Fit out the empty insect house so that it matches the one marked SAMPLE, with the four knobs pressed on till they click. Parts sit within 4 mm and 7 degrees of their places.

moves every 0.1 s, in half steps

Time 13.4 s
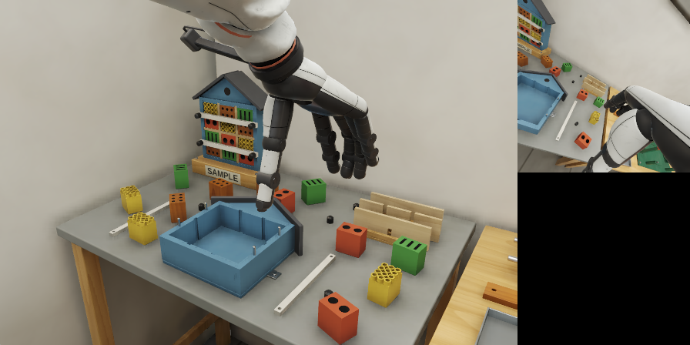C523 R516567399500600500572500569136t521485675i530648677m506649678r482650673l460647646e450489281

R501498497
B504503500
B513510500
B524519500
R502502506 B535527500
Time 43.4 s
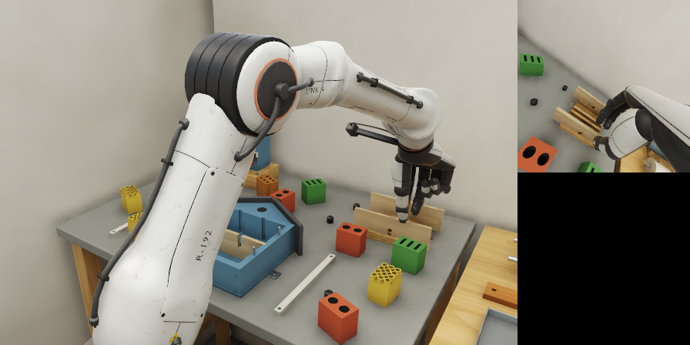C523 R580618469500600500558500582025t521543677i534590678m509590678r486557594l470555584e495525368

R496530501t500506499i500493499m500495500
R497530499t500506499i500493499m500495500
R499524498t500505500i500494500m500495500
R501512497t500503500m500495500
R501504497t500498500i500500499m500495500
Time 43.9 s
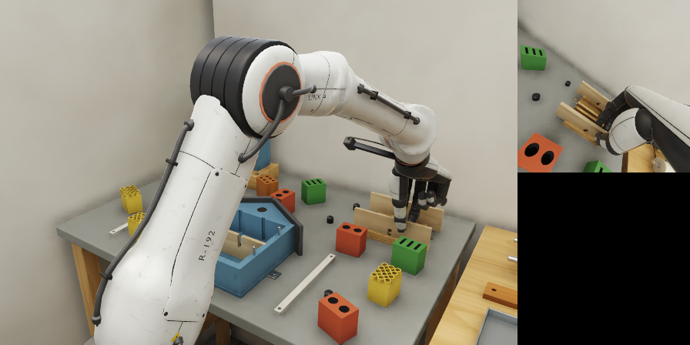C523 R579625469500600500557500582006t521552677i534579679m509580678r486557594l470555584e496526370

Ri500500499m500495500
R499500498t500502500i500498500m500500499
Rt501513497i499493499m500497498r500500498l500500499
Rt502524493i498489497m499493496r500500496l500500496
Rt503528489i497486494m499488494r500500496l501501496
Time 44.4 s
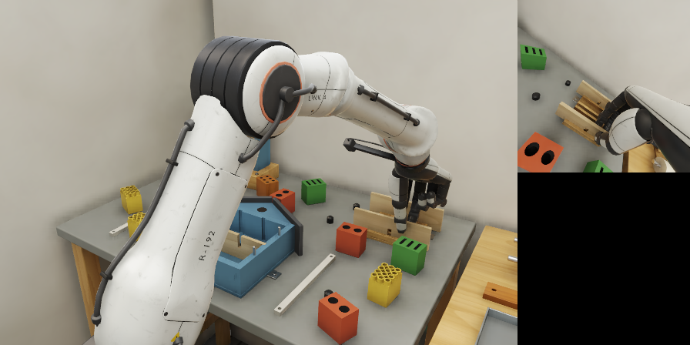C523 R579626469500600500558500582003t521553676i534578678m509578678r486557592l470555583e496527370

Rr500500496l501501496
Rt503526490i496485494m499487494r500500496l501501496
R499494498r500500496
R499478498r500501496l500501497
R498460497m499488494r500501496l500501497
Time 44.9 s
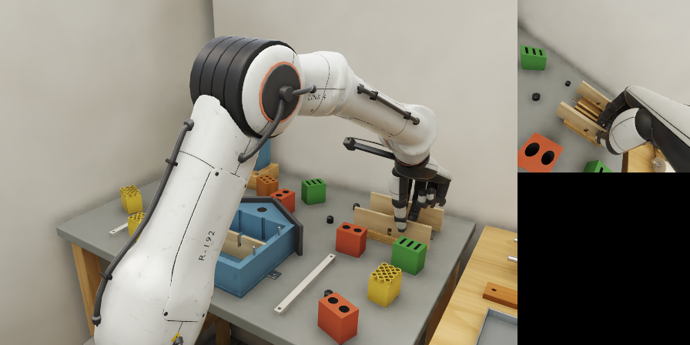C523 R579624469500600500558500582002t521554676i533578678m509578677r486557585l470557577e496526369

R492434496500496500500
R479418495498490501500r499501497l500501497
R449416493498474501500
R420428492501458502500r499502498l500501498
R398448489501448502500
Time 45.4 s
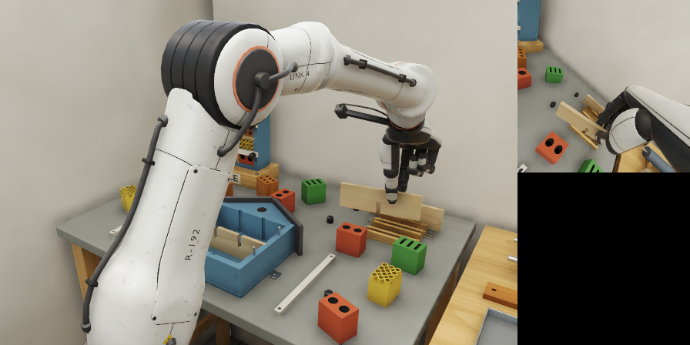C523 R569605468501600500541499591002t521554676i533578678m509578677r486558581l469559573e489521363

R389464486499442503500
R383480485499440503500r500502498
R385490486499440503500
R382496486498440504500
R382498486498438504500
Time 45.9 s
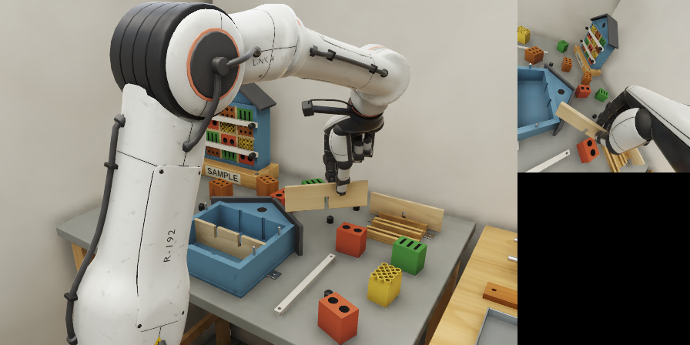C523 R538600465502600500487500599002t521554676i533578678m509578677r486561579l469559572e480517356

R383500485499438506500
R382502486499440506500
R382504486498440504500
R383506485498440504500
R397512487499446506500
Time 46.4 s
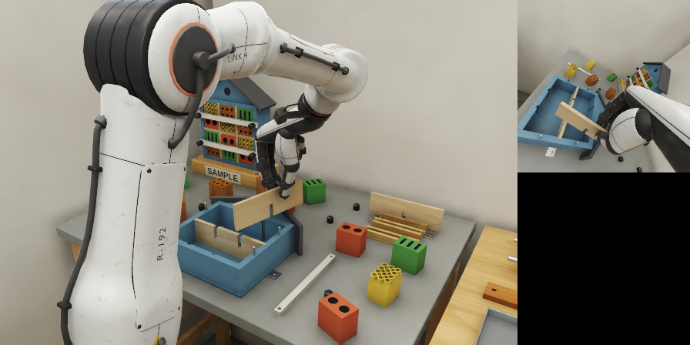C523 R506601462502600501435500576002t521554676i533578678m509578677r486561579l469559572e475516355

R415518488498456504500
R441524491496470505500
R468526495498484504500
R491520497498494504500
R498510497
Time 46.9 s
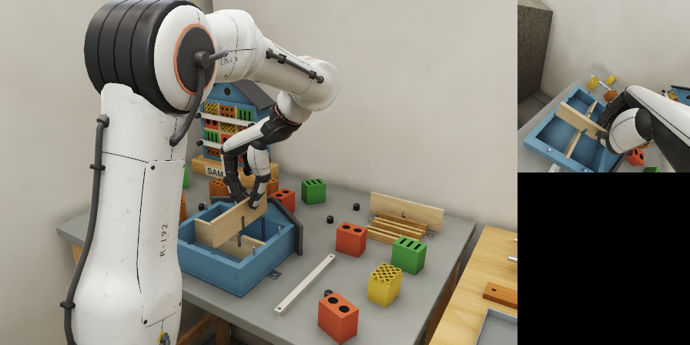C523 R492606461501600500418500558002t521554676i533578678m509578677r486561579l469559572e475516358

hold
hold
hold
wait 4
R499500498499500503500
R498504497496500508500
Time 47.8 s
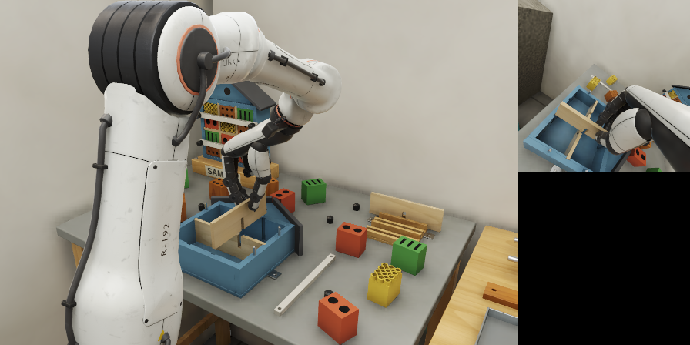C523 R492607461499600500418499558002t521554676i533578678m509578677r486561579l469559572e475517359

R499506498494500509500
R499506498
R501506497
R499506496
R501506497
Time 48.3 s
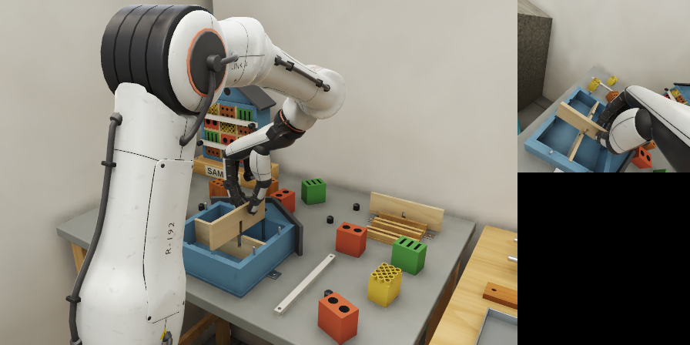C523 R492609461495600497418498558002t521554676i533578678m509578677r486561579l469559572e477518361

R501504497
R502504499
R503502501
R501500502
R499500498502500499500
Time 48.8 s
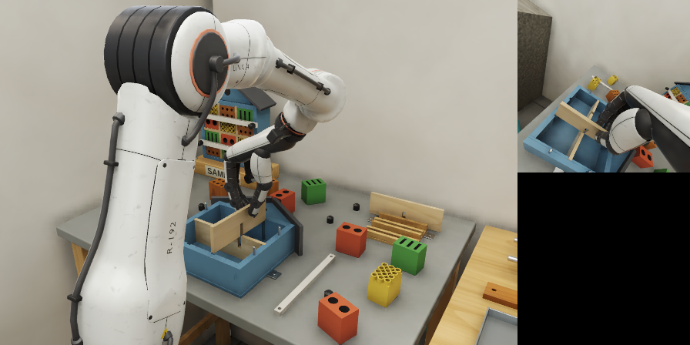C523 R492611461495600497418498558002t521554676i533578678m509578677r486561579l469559572e478518362

R499502496505500497500
R498502494505500497500
R498504494505500497500
R498506494
R499506496
